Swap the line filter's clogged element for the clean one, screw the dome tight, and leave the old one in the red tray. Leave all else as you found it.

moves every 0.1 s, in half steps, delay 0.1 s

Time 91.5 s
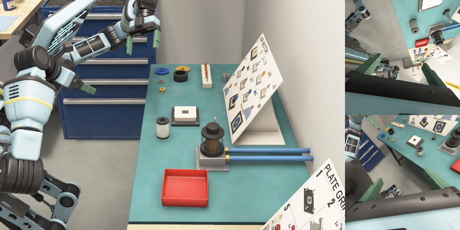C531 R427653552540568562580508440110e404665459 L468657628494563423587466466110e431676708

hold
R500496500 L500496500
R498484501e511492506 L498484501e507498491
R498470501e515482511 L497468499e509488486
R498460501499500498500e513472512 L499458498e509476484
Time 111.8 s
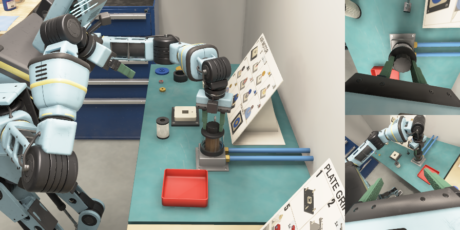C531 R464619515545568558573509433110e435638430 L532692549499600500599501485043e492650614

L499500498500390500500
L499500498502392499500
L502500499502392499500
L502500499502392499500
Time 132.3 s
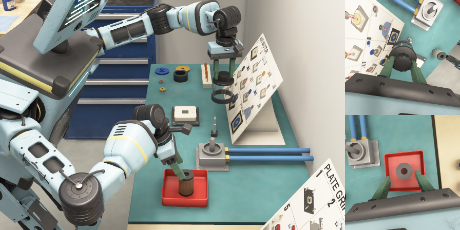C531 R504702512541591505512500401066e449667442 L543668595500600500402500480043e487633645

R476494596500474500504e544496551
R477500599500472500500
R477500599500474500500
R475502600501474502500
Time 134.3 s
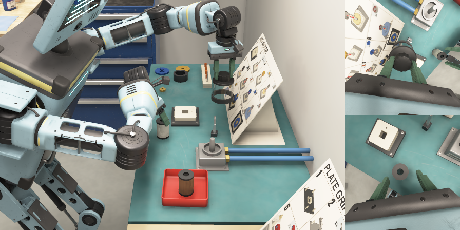C531 R487707584532591528565500424065e470670492 L543669595500600500402500480043e487633645

R519550520
R516544513
R510530509
R507518506
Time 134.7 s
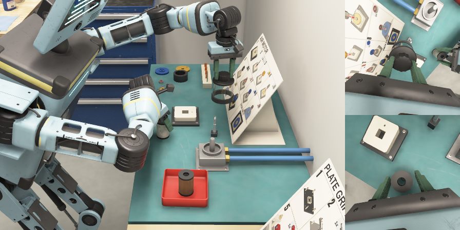C531 R490716587532591528565500424065e469674495 L543669595500600500402500480043e487633645

R504508505
R501504502
hold
hold
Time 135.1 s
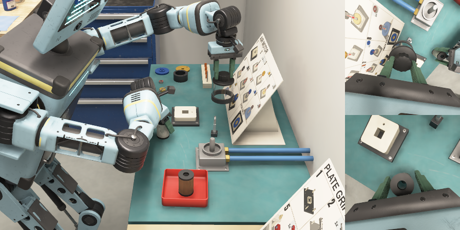C531 R491718588532590528565500424065e469675496 L543669595500600500402500480043e487633645

R500500500500500500475
hold
hold
hold
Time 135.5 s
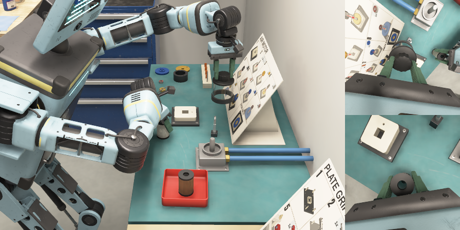C531 R491718588532590528565500424048e469675495 L543669595500600500402500480043e487633645

hold
R500500500500500500492
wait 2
R500480500
R499456498
R498434501
R500422500
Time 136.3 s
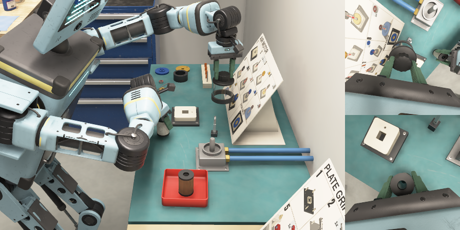C531 R491713588532590528565500424048e469673495 L543669595500600500402500480043e487633645

R510414492
R520418481500502500500
R544440463500510500500
R563468447500518500500
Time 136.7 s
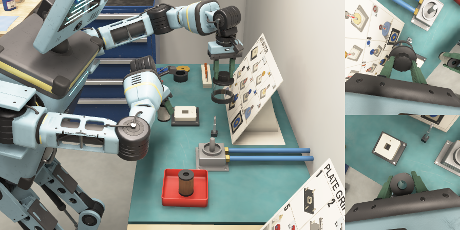C531 R493696586533590528565500424048e471663495 L543669595500600500402500480043e487633645

R573488439501520502500
R575496436500518500500
R575498436499518498500
R574498436500518500500
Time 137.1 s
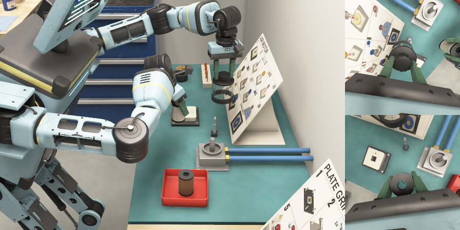C531 R508692573535591523554501416048e471661487 L543669595500600500402500480043e487633645

R574498438502518499500
R574500438501518497500
R571500440499518498500
R562500445500516500500
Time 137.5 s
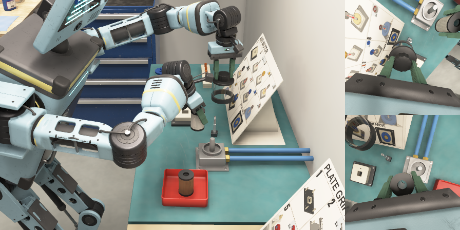C531 R527692557539590518540500409048e470660481 L543669595500600500402500480043e487633645

R544508463500510500500
R524514480500506500500
R510512492
hold
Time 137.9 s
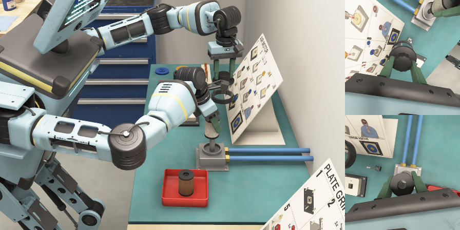C531 R535694550539591515534501406048e470660480 L543669595500600500402500480043e487633645

hold
hold
R500512500
R500526500499500498500
